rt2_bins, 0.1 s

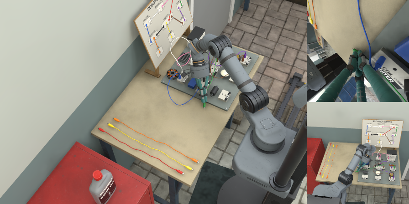R 453 -165 14, -42 45 -79, 84 -14 -52, 4. Base. Camera 2 911 1653, 34 -46 -82, -85 -52 -6

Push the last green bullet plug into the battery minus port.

0 128 128 128 128 128 128 246 128 128 128
